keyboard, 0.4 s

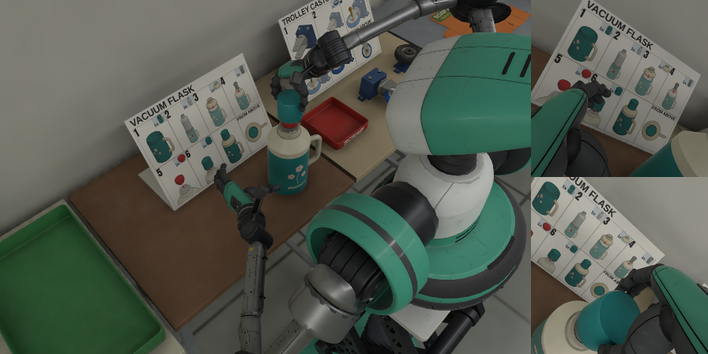R 51 801 882, 1 100 0, -74 1 67, 61, tips 15 10 124, 24 86 125, 6 85 125, -10 43 56, -22 42 51. L -52 956 762, 38 34 86, 91 3 -41, 96, tips 15 32 111, 21 -125 111, 4 -125 112, -12 -126 109, -29 -119 90. Base. Camera 1130, -1 78 62, 100 2 0

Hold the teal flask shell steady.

R> x15 L> d42 f33 w22 k1 e3
